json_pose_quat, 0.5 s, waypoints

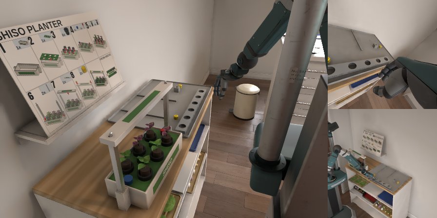R 391 375 969, -10 14 -99, 84 54 0, 27, tips 15 26 124, 21 68 126, 4 68 126. Base. Camera -548 247 1438, 79 35 -51, 38 -92 -4
{"arm": {"position": [0.391, 0.375, 0.969], "rotation": [0.077, -0.476, -0.875, -0.040], "gripper": 0.027, "thumb": [0.015, 0.026, 0.124], "index": [0.021, 0.068, 0.126], "middle": [0.004, 0.068, 0.126]}, "base": [0.000, 0.000, 0.000]}

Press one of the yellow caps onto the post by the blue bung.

{"arm": {"position": [0.409, 0.377, 0.932], "rotation": [0.075, -0.484, -0.871, -0.045], "gripper": 0.028, "thumb": [0.015, 0.025, 0.124], "index": [0.021, 0.069, 0.126], "middle": [0.004, 0.069, 0.126]}}
